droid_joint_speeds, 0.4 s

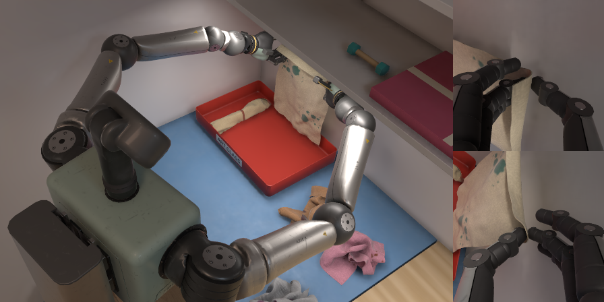R joints 71 15 -45 58 -42 -12 84, 858 16 332, 68 65 -35, 55 -13 82, 0, tips 0 -11 145, 23 18 147, 0 6 146, -23 18 147. L joints 102 35 -113 65 -18 -8 -68, 906 249 323, 89 -19 -42, 41 -8 91, 0, tips 0 11 145, 23 -18 146, 0 -6 144, -23 -18 146. Torso joints 731. Base. Camera -284 -606 1349, 50 47 -73, 69 -73 1

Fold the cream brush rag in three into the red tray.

[-0.10, 0.04, 0.02, 0.12, 0.01, -0.01, 0.02, 1.00, 0.000, 0.000, 0.000, 0.000, 0.000, 0.000, 0.000, 0.000, 0.000, 0.000, 0.000, 0.000, -0.01, 0.05, -0.01, 0.10, -0.02, -0.06, 0.00, 1.00, 0.000, 0.000, 0.000, 0.000, 0.000, 0.000, 0.000, 0.000, 0.000, 0.000, 0.000, 0.000, 0.000, 0.000, 0.000, 0.000]
